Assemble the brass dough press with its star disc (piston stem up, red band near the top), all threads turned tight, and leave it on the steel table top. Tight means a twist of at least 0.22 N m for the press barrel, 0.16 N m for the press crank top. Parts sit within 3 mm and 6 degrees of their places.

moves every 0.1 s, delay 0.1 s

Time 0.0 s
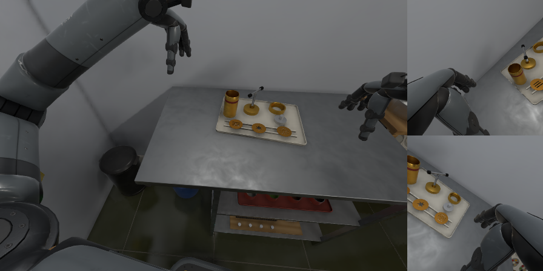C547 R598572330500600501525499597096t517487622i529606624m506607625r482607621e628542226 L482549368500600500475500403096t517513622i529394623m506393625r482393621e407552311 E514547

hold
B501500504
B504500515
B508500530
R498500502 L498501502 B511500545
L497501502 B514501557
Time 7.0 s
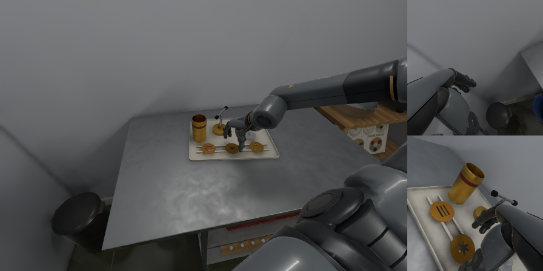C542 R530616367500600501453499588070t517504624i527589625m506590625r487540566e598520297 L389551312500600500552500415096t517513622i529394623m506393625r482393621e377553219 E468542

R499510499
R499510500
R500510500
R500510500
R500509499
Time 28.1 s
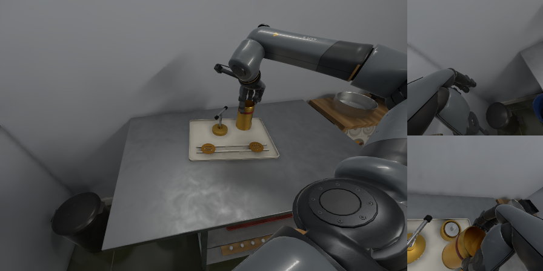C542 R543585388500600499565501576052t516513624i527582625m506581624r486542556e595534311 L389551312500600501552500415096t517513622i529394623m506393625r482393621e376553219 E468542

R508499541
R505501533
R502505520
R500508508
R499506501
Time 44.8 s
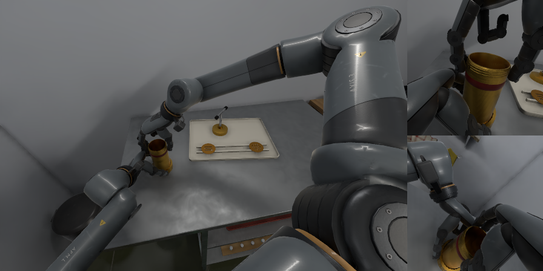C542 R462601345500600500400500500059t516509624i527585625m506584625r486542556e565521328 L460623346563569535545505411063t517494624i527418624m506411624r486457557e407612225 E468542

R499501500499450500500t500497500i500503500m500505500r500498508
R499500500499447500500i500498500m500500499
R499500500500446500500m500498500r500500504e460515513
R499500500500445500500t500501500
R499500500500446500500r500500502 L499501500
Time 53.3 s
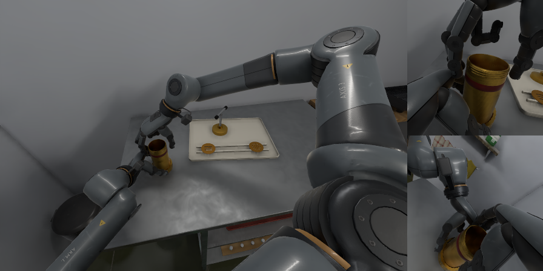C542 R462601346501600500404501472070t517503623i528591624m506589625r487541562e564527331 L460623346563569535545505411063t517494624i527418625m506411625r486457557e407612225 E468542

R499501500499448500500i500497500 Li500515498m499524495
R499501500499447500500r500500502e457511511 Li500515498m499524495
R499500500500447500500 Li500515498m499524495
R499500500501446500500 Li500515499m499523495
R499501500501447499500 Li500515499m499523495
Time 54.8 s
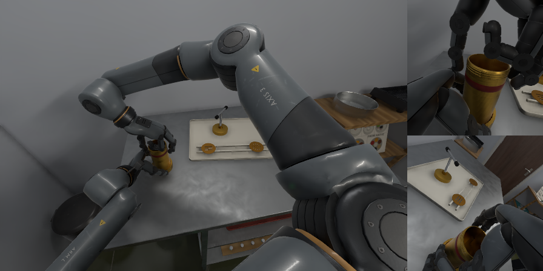C542 R462601345499600499599501511067t517505623i527588624m506589625r487540566e517527330 L460622346563569535545505411063t517494624i527417625m506411625r486457557e407612225 E468542

R500499501501446500500 Li500516498m499524495
R500499501501447500500 Li500515498m499523495
R500500501500448500500 Li500515498m499524495
R500500500500447500500 Li500515498m499524495
R500500500500447500500 Li500515499m499524495
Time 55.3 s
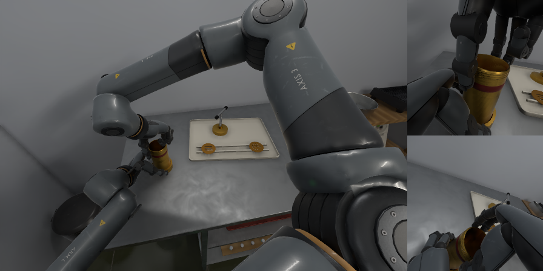C542 R462601346500600500544500590067t517505623i527588624m506589625r487540566e528517329 L460623346563569535545505411063t517494624i527418625m506411625r486457557e408612225 E468542

R500499501500448500500 Li500515499m499523495
R501499501500447501500 Li500515499m499524495
R501500501499448501500 Li500515498m499524495
R501501501499451500500 Li500515498m499524495
R501501501499456500500t500505500i499494500m500495500 Li500515498m499524495
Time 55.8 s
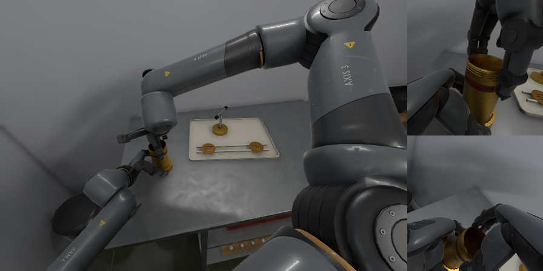C542 R462601345501600500449501586067t517505623i527588624m506589625r487540566e554517329 L460623346563569535545505411063t517494624i527418625m506411625r486457557e407612225 E468542

R500500501499464501500t500511500i499489500m500489500 Li500515498m499524495
R500500502499477501500t500512500i499489500m500488500 Li500515499m499523495
R500501502499490501500t501507500i500497500m500498499r500500499 Li500515499m499524495
Rt501519498i499491499m500494498r500500498 Li500515499m499523495
Rt502533493i499485498m500488496r500500497 Li500515498m499523495
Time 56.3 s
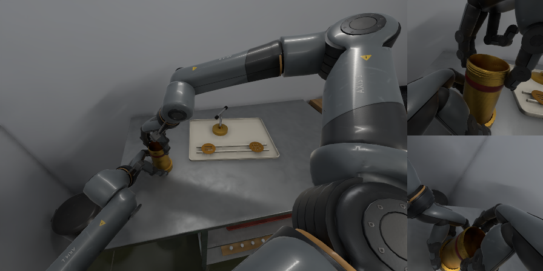C542 R462601345500600500416500554055t517511624i527582625m506582625r487540566e565523329 L460623346563569535545505411063t517494624i527418625m506411625r486457557e407612225 E468542

R500500501500500500500t502536492i499482498m500485497r500500497 Li500515498m499523495
Rt503538490i498478497m500481496r500500497 Li500515498m499524495
Rr500500497 Li500515499m499523495
R499501501499505500500i498478496r500500497e496496500 Li500515499m499523495
R500501500499515500500r500500497 Li500515499m499523495
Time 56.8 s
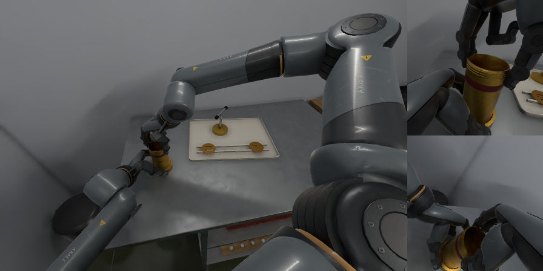C542 R462601346500600500416500554052t517513624i527582625m506581624r487540561e566523329 L460623346563569535545505411063t517494623i527417625m506411625r486457557e408612225 E468542

R500501500500527500500 Li500516498m499524495
R500501500501539500500t504537490r500501498 Li500516498m499524495
R500501500501547499500t505535491i499481497m500483496r500501498e462485503 Li500516498m499524495
R499501501500550500500t505534492m500484496 Li500515498m498524495
R499501501500551500500t506533492i499482497r500501499 Li500515498m498524495
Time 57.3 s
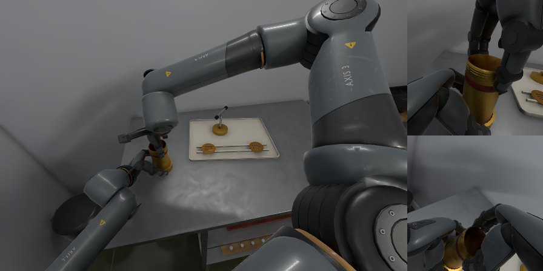C542 R462601345500600499465500594052t514513624i527581625m506581624r487541558e554517329 L460623346563569535545505411063t516493623i527417625m506411625r486457557e407612225 E468542

R500501501500551499500t506533492m500485496e451497500 Li500516498m498524495
R500501500500551499500t506532493r500501499 Li500516498m498524495
R500501500501551499500 Li500516498m498524495
R500501500501551499500 Li500516498m498524495
R500501500500551500500 Lt505461492i500516498m498524495
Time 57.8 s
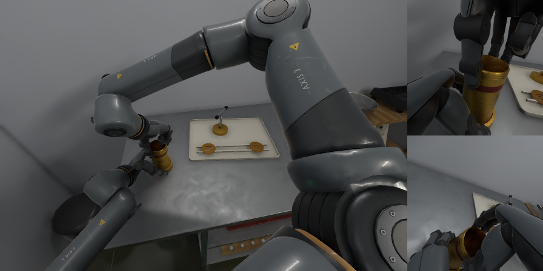C542 R462601346500600500556500583052t515512624i527581624m506581624r487542557e530517330 L460623346563569535544505411063t516494623i527417625m506411625r486457557e407612225 E468542

R500501500500551500500 Li500515499m498524495
R501501500500550500500t506533493r500501500e479517501 Li500515499m498524495
R501501500500549500500e482510498 Li500515498m498524495
R501501500500545500500 Li500516498m498524495
R500501500500538500500t506534492 Li500515498m498524495
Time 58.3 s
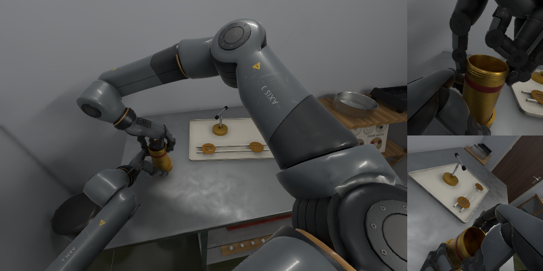C542 R462601346500600500600500504052t515512624i527581624m506580624r486543556e517525330 L460623346563569535544505411063t516494623i527417625m506411625r486457557e407612225 E468542

R501501501500532500500e498510503 Li500516498m498524495
R501501501500526500500 Li500515498m498524495
R501501500500519500500 Li500515498m498524495
R501501500500513500500 Li500515499m498524495
Rt509535492 Lt506460493i500515499m498524495
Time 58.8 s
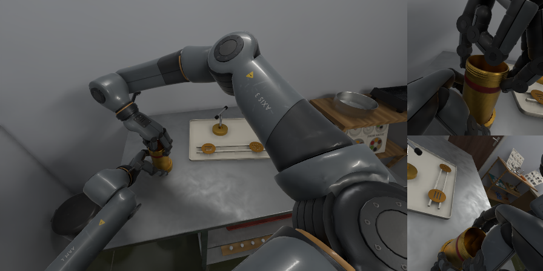C542 R462601346500600501590501457052t513512623i527580624m506581624r486543556e516530331 L460623346563569535544504410063t516494623i527418625m506411625r486457557e407612225 E468542

Li500515499m498524495
Rt511534492 Li500515498m498524495
Li500515498m498524495
Rt507521497i499490499m500491498 Lt507460492i500515498m498524495
Rt501504500i500498500m500498500 Li500515498m498524495
R500500500t499499500i500501500m500501500 Li500515498m498524495
Rt500499500i500502500m500502500 Li500515498m498524495
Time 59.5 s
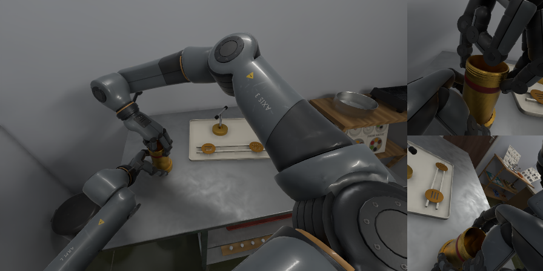C542 R462601346500600501589500455054t512511623i527581624m506581624r486543556e516530331 L460623346564569534544504410063t516494623i527418625m506411625r486457557e407612225 E468542

Rt500499500i500502500m500502500 Li500515498m498524495
R500501501500500500500t501499500i500502500m500503500 Li500515498m498524495
Rt502492500i501507500m500507500r500499503 Li500515498m498523495
Rt504489500i501510500m500510500r500498506 Li500515498m498523495
Rt503493500i501507500m500507500r500497507 Li500515498m498523495
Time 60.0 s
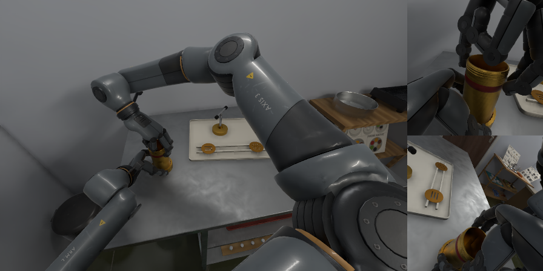C542 R462601346500600500589500454065t513506623i527587625m506587624r487542558e516530331 L460623346563569535545505411063t518494623i527418625m506411624r486457557e407612225 E468542

Rt503498500m500503500r500498506 Li500515498m498523495
R500495500r500499504 Li500515498m498523495
R500489500t501502500i500498500m500499500r500500503 Li501515499m498523495
R504482504t500507500i499493500m500493500 Li501515499m498523495
R509476509t500513500i499487500m500488500 Li501515499m498523495
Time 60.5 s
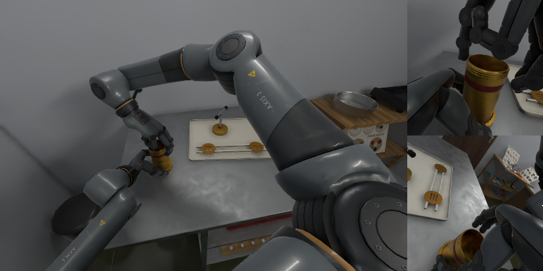C542 R462598346500600500589500454073t517502623i528591625m506591624r487540566e517529331 L460623346563569535545505411063t518494623i527417625m506411624r486457557e407612225 E468542

R519478518500501500500t500513500i499487500m500488500 Lt504461492i501515498m498523495
R529486527t500512500i499488500m500488500 Li501515498m498523495
R535494533499502500500t500510500i499488500m500488500 Li501515498m498523495
R537498534t500509500i500495500m500493500 Li501515499m498523496
R537500534500501499500t500507500i500495500m500495500 Li501515499m498523496
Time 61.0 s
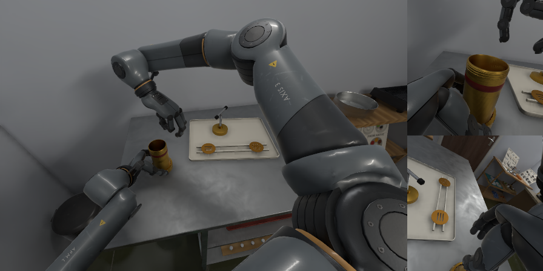C542 R476590358499600500588501452036t517519623i526572625m506572625r487540566e526525333 L460623346563569535545505411063t518494623i527417625m506411624r486457557e407612225 E468542

R537500534501502499500t500502500m500497500e518498502 Li501515499m498523496
R537500533i500499500m500499500 Lt503461492i501516498m498524495
R537499534500501500500t501508498i500495499m500495499r500500499 Li501516498m498524495
R537500534500501499500t500502500i500499500m500499500r500500501 Li501516498m498524495
R537499534500502499500t501508499i500496499m500496499r500500499 Li501515498m498524495
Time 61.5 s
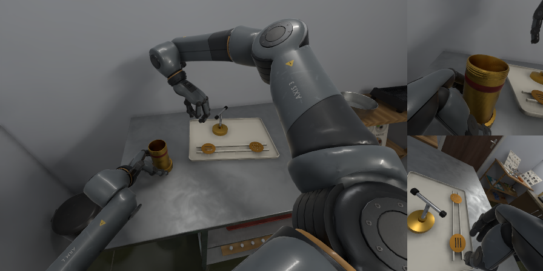C542 R496590377499600500587500450025t517526623i525567624m506567624r487540566e537526334 L460623346563569535545505411063t517494623i527417625m506411625r486457557e407612225 E468542

R536499533t500498501i500502501m500502501r500500501 Li501515499m498524495
R536500533501501500500 Li501515499m498524495
R532501530501501500500 Li501515499m498524495
R527503525i500501500m500501500 Li501515498m498524495
R518507517501501499500t500499500 Li501515498m498524495
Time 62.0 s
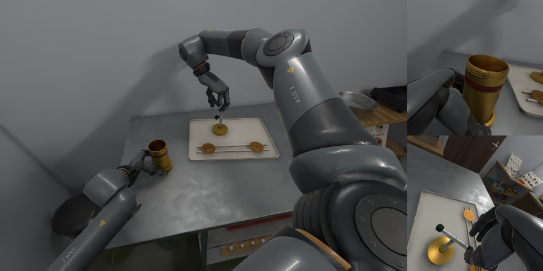C542 R515590394499600500585500448026t517526624i525568625m506569625r487540567e541530336 L460623346563569535545505411063t517494623i527417625m506411625r486457557e407612225 E468542

R509510509 Li501515498m498524495
R502508503 Li501515499m498524495
Li501515499m498524495
R499501500500500500500 Li501515499m498524495
Li501515498m498524495
Li501515498m498524495
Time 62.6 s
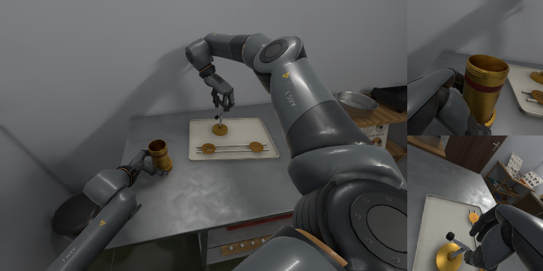C542 R519593397500600500585500447027t517525623i525569625m506569625r487540567e540533337 L460623346563569535545505411063t517494623i527417625m506411625r486457557e407612225 E468542

R499503499 Li501515498m498524495
R499507499 Li501515499m498524495
R499511499 Li501515499m498524495
R499513500t500501500i500498500m500499500 Li501515499m498524495
R499512500t500505500i499494500m500495500 Li501515498m498524495
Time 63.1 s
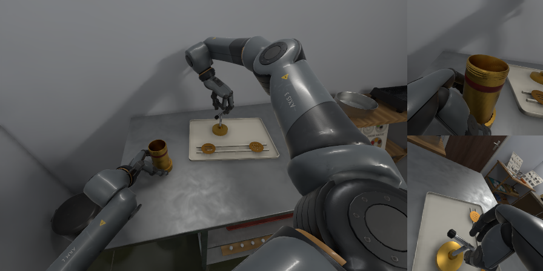C542 R519597397500600500585500447027t517525623i525569625m506569625r487540567e540534337 L460623346563569535545505411063t517494623i527417625m506411625r486457557e407612225 E468542

R500510500 Li501515498m498524495
R500506500t500504500i499494500m500495500 Li501515498m498524495
Rt500504500i499494500m500495500 Li501515499m498524495
Rt500504500i499494500m500495500 Li501515499m498524495
Rt500504500i499494500m500495500 Li501515499m498524495
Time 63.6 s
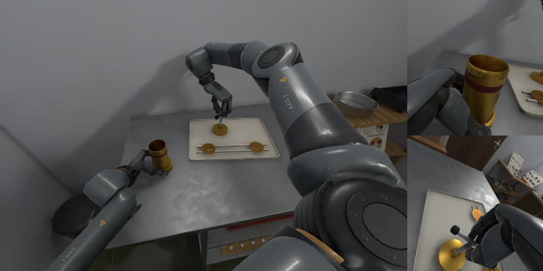C542 R518600397500600500585500447013t517531624i525560625m506562625r487540567e540536337 L460623346563569535545505411063t517494623i527417625m506411625r486457557e407612225 E468542

Rt500504500i500498499m500495500 Li501515498m498524495
Rt500504500m500494500 Li501515498m498524495
Rt500502500m500494500 Li501515498m498524495
Rt500504498i500495499m500498498r500500499 Li501515499m498524495
Rt501512496i499491498m500496497r500500497 Li501515499m498524495
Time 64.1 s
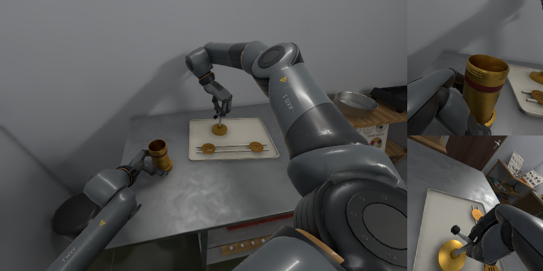C542 R519600397500600500585500447006t517534624i525558624m506556626r487540567e540536337 L460623346563569535545505411063t517494623i527417625m506411625r486457557e407612225 E468542

Rt502518493i499488496m500493495 Li501515499m498524495
Rr500500497 Lt503461493i501515499m498524495
Rr500500497 Li501515498m498524495
Rt502517494r500500497 Li501515498m498524495
Rr500500497 Li501515498m498524495
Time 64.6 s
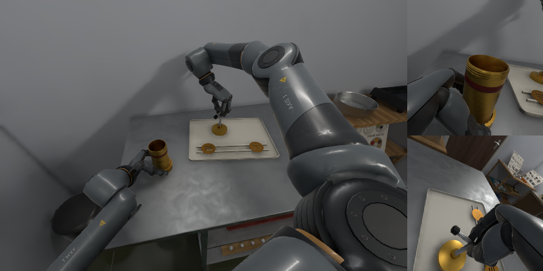C542 R519600397500600500585500447003t517536623i524556625m506555624r487540563e540536337 L460623346563569535545505411063t517494623i527418625m506411625r486457557e407612225 E468542

Rr500500497 Li501515499m498524495
Li501515499m498524495
Ri499490497r500501497 Li501515499m498523495
Li501515498m498524495
Li501515498m498524495
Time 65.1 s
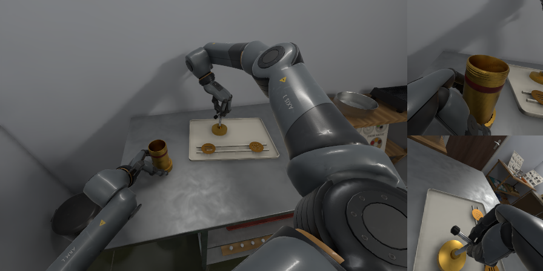C542 R519600397500600500585500447004t517536623i524556625m506555624r487541558e540536337 L460623346563569535545505411063t516494623i527418625m506411625r486457557e407612225 E468542

R500499500t503517494i499490496r500501499 Li501515498m498524495
R500497500 Li501514499m498523495
R500491500 Li501514499m498523495
R499481499500499500500 Li501514499m498523495
R497469498500497500500 Li501515498m498523495
R493460494500493500500e502475493 Li501515498m498523495
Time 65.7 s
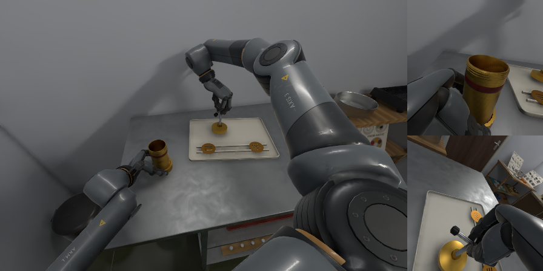C542 R519596397500600500585500447003t517536623i524556625m506555624r487542557e541534337 L460623346563569535545505411063t516494623i527418625m506411624r486457557e407612225 E468542

R486456487500485500500e504467490 Li501515498m498523495
R477459480500476500500 Lt504460492i501514499m498523495
R468468472499467500500 Li501514499m498523495
R462478467499461500500 Li501514499m498523495
R461486465500458500500 Li501515499m498523496
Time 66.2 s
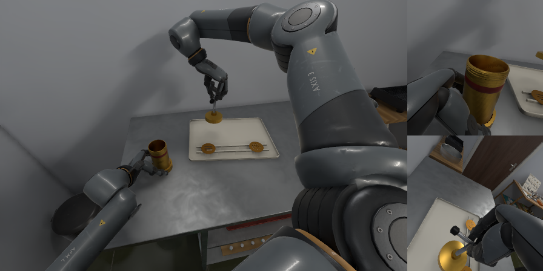C542 R509576388500600500598501481003t517536623i524556625m506555624r487542557e544518331 L460623346563569535545505411063t516494623i527418625m506411624r486457557e407612225 E468542

R460490464499456500500 Li501515499m498523496
R460492464499456500500 Li501515498m498523495
R459492464500456500500 Li501515498m498524495
R459491464500456500500e504486490 Li501515498m498524495
R459491464499457500500e504488491 Li501514498m498523495
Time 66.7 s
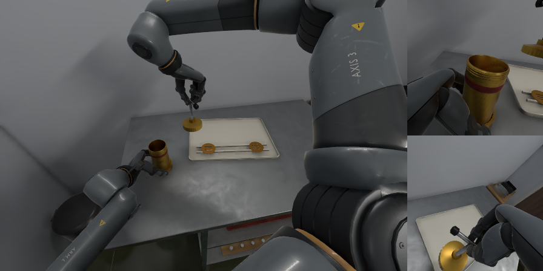C542 R487571369500600500580500560003t517536623i524556625m506555624r487542557e549508325 L460623346563569535545505411063t516494623i527418625m506411624r486457557e407612225 E468542

R459492463499456501500e504492493 Lt505460492i501514499m498523495
R461493465499458501500e505495495 Li501515499m498524495
R465493468499462501500 Li501515499m498524495
R471497474499469501500 Li501515498m498524495
R482505485499481501500 Li501515498m498524495
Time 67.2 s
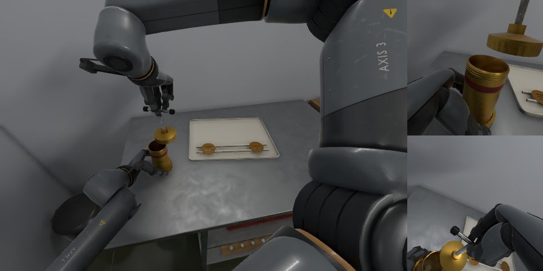C542 R467567349500600500514500599003t517536623i524556625m506555624r487542557e551504321 L460623346563569535545505411063t517494623i527418625m506411624r486457557e407612225 E468542

R493510495499492501500 Li501515498m498524495
R498507500 Li501515499m498524495
R500501501500500500500 Li501514499m498523495
Li501514499m498523495
Li501515498m498524495
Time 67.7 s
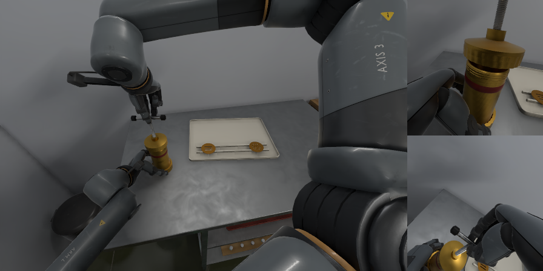C542 R462569345500600500496500600003t517536623i524556625m506555624r487542557e550505322 L460623346563569535545505411063t517494623i527418625m506411624r486457557e407612225 E468542

Li501515498m498524495
Li501515498m498524495
R500500501 Li502514499m498523495
Li502514499m498524495
Li502515499m498524495
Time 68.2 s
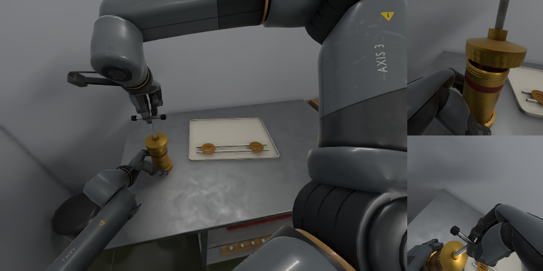C542 R462569345500600500496500600003t517536623i524556625m506555624r487542557e551505322 L460623346563569535545505411063t517494623i527418625m506411624r486457557e407612225 E468542

R500500500 Li502515499m498524495
Li502515498m498524495
Li502515498m497524495
R498501501 Li502515498m497524495
R497504501 Li502514499m497523495
